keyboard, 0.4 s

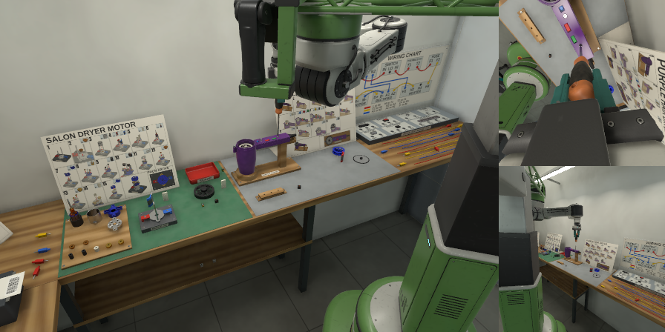R 104 462 1176, 1 100 -1, -10 1 99, 33. Base. Camera 793, -2 55 84, 100 3 0

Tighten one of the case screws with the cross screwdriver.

> a1 f1 s5 e49 x9
